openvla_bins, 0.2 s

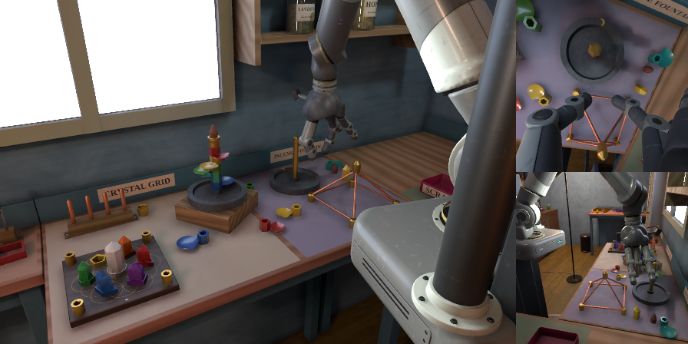R 172 -64 1059, 2 84 54, 74 -37 56, 31, tips 0 -28 176, 30 125 157, 0 26 178, -30 122 159. Camera 519, -1 -91 -42

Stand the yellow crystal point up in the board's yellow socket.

157 128 153 118 133 120 52 128 128 128 128 128 128 128 128 128 128 128 128
